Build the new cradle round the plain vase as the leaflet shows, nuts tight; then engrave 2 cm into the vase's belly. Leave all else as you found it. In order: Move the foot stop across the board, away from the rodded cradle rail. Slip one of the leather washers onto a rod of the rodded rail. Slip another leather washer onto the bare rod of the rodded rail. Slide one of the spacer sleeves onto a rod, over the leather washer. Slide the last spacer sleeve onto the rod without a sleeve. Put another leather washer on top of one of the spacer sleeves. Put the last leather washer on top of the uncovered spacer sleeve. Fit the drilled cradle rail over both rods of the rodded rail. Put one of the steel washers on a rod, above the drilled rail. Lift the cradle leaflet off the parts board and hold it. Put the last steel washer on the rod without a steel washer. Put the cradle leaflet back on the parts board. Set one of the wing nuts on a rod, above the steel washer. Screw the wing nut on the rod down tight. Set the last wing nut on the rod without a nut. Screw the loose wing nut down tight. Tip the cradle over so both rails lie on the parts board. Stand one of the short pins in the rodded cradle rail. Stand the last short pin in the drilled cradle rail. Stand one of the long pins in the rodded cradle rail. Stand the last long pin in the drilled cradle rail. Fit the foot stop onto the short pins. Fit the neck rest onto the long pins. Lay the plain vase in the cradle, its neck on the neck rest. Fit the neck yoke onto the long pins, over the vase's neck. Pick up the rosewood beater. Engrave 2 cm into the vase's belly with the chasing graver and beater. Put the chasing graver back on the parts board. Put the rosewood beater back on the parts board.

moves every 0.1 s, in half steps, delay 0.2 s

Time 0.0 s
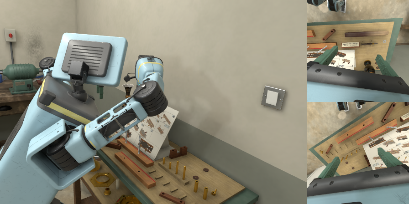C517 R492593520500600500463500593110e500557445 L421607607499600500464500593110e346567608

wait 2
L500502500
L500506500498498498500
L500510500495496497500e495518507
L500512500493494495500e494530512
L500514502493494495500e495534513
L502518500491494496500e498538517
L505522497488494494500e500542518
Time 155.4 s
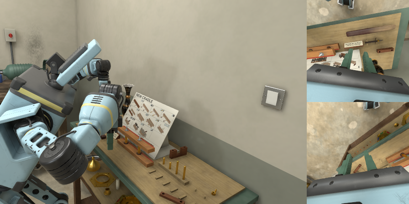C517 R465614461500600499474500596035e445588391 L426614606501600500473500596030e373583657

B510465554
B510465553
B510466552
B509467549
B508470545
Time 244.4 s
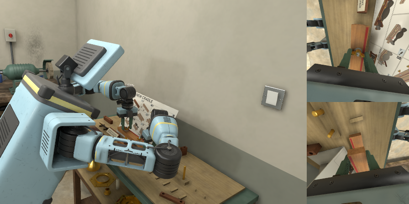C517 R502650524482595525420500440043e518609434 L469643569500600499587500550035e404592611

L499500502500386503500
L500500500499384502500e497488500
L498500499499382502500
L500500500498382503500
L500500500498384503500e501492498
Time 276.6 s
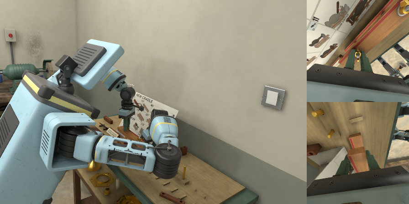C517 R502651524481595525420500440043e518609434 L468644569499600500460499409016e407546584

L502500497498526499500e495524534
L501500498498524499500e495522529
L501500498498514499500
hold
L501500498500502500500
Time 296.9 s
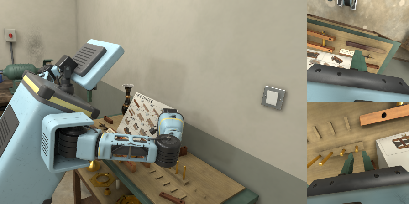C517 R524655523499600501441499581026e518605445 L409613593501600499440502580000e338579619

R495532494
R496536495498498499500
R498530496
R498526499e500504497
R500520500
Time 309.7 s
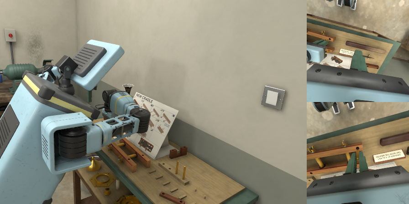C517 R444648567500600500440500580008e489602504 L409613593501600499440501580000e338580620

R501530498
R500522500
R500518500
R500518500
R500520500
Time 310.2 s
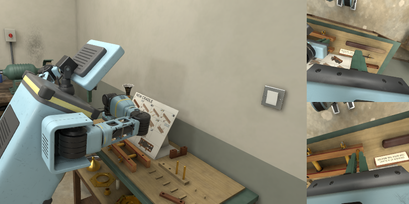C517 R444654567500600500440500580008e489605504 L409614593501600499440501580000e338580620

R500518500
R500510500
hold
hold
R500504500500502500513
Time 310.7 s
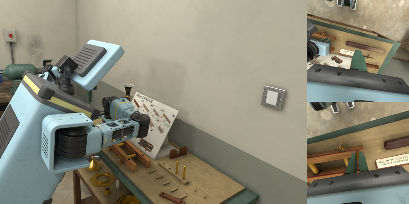C517 R444658567500600500440500580008e489607504 L409613593501600499440501580000e338580620

hold
R500504500500500500500
hold
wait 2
R505474496500500500504e505480496
R512450491e512466491
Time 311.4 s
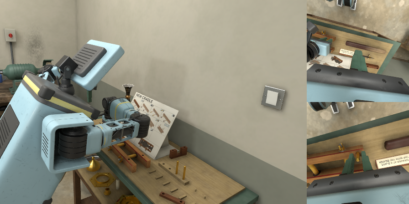C517 R444659567500600500441500580021e489608504 L409614593501600499440501580000e338580620

R535440477
R560446458
R575454447
R581462443
R582470442
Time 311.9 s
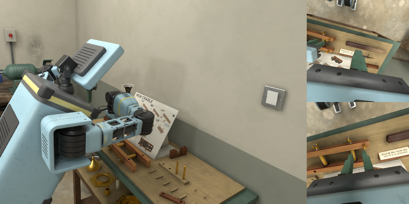C517 R451647562500600500441500581025e496601498 L408614593501600499440501580000e338579620

R583476440e548486426
R585484441e545490421
R586490440e540496417
R586496440
R586502440
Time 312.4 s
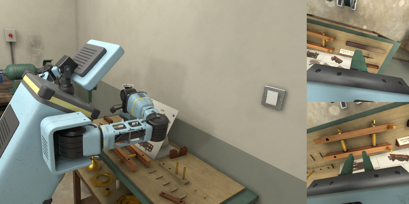C517 R474640546500600501441499580025e510598478 L409614593501600499440501580000e338580620

R586506440
R586506440
R586506440
R586506440500498500500e509500422
R586506440e506498426
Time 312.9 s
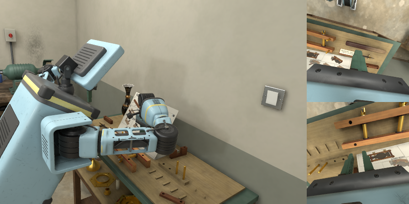C517 R498640530500600500441500580025e517600456 L409614593501600499440501580000e338579620

R586506440e502500431
R586508440
R588506441
R585508441
R577512445
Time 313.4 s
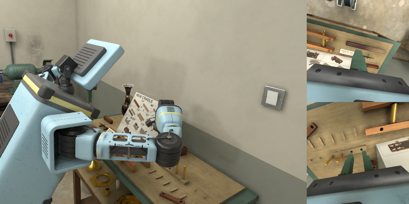C517 R521642513499600501440499580025e518601437 L409613593501600499440501580000e338579620

R553524463
R527532481
R509524494
hold
hold
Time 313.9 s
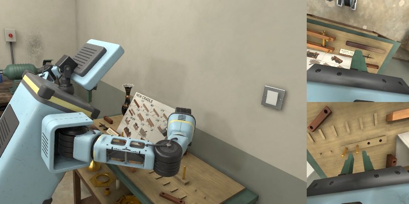C517 R538647502499600500440499580025e517603428 L409613593501600499440501580000e338579620

hold
hold
hold
R499498502
hold
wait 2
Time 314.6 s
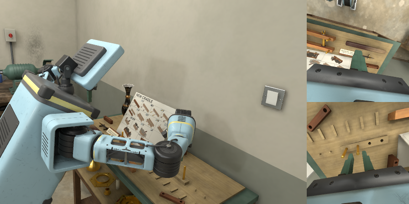C517 R538648502500600500440500580025e517604428 L409614593501600499440501580000e338579620

R502518501
R502536501498500499500e500506503
R502540501
R502532501
R500528500
R501522498
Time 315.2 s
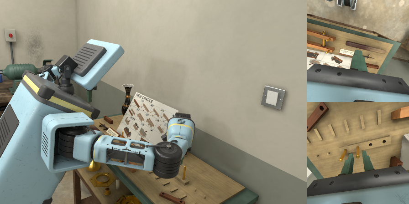C517 R538653502500600499440501580025e517605428 L409614593501600499440501580000e338579620

R501512498
R500504500
hold
hold
R500500500500500500474
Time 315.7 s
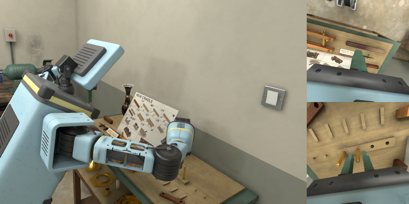C517 R538658502500600500440500580025e517607427 L409613593501600499440501580000e338579620

hold
hold
hold
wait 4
R499478502
R494458505
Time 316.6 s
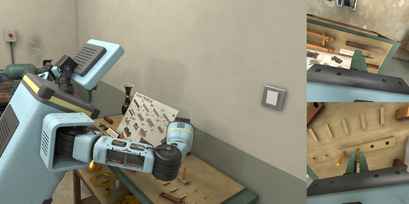C517 R538658502500600500440500580009e517607428 L409614593501600499440501580000e338579620

R471448518
R446454535
R431464545
R425474549e504486541
R423480549e503486545
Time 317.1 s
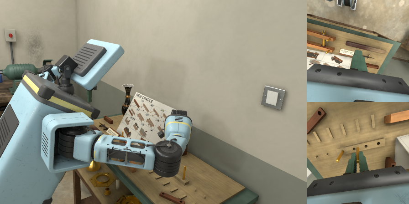C517 R532649506500600500440500580009e518604430 L409613593501600499440501580000e338579620

R420480550e503490550
R420482550500502500500e500494556
R423480549e498492559
R424480548e496490558
R429484544e494492558
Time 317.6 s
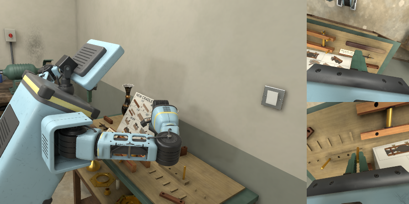C517 R511643519501600499440501580009e518601443 L409614593501600499440501580000e338579620

R450500533e494500541
R471512518e496504522
R488514506
R496504502502500501500
hold
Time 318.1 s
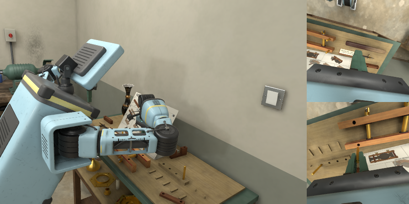C517 R495641529501600499441501580009e517600456 L409614593501600499440501580000e338579620

hold
R501516498
R501530498
R501528498
R501520498
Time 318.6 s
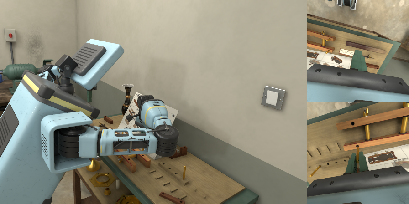C517 R495643529500600500441500581009e517601455 L409614593501600499440501580000e338579620

R500520500
R500520500
R500518500
R500516500
R500510500
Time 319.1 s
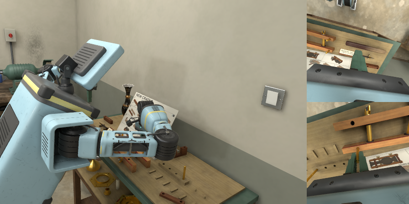C517 R495649529500600500441500581009e517605455 L409614593501600499440501580000e338579620

hold
hold
R500500500500500500513
hold
hold
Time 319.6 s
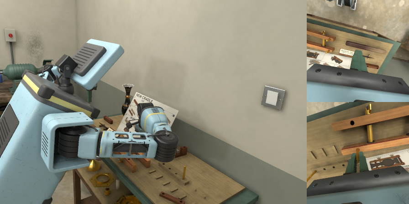C517 R495652529500600500441500581009e517606454 L409613593501600499440501580000e338579619

hold
hold
hold
hold
R502476501500500500504
R507450498
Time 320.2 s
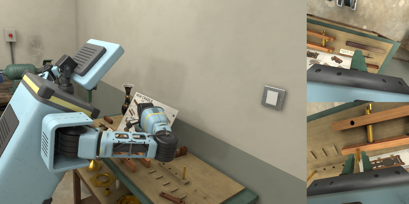C517 R495652529500600500441500581022e517606454 L409614593501600499440501580000e338579620

R528436489
R553438477
R572450464e506472452
R584468456e505480444
R584488446500498500500e503494440
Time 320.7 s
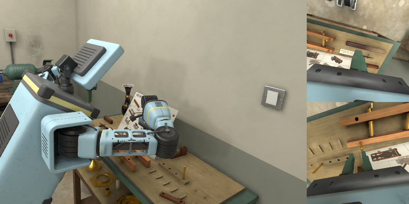C517 R501640526500600500441500581022e518600452 L408614593501600499440501580000e338579620

R582502439e501502436
R580514435
R577518435
R575520434
R574522433
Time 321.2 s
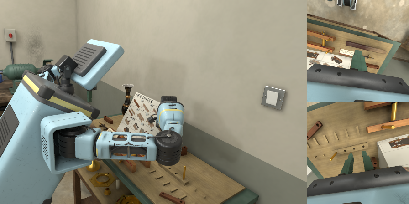C517 R524637511500600500440500580026e518599435 L409614593501600499440501580000e338579620

R571526436
R566528442
R545534461e493504472
R520536480
R506522495
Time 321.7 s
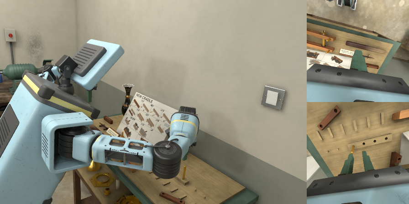C517 R543643494500600500440500580026e516602422 L409613593501600499440501580000e338579620

hold
R500500500
hold
R500502500
R499518502
R500532503
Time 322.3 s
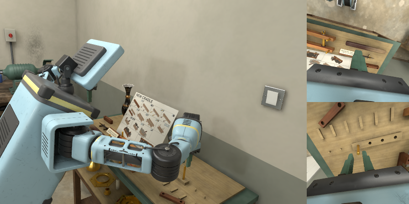C517 R546648492500600500440500580026e516603420 L409614593501600499440501580000e338579620

R500536503
R502532501
R500528500
R500520500
R500512500
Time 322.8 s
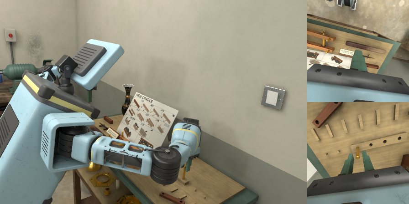C517 R546655492500600500440500580026e516605421 L409614593501600499440501580000e338579620

hold
hold
hold
R500500500500500500474
hold
hold
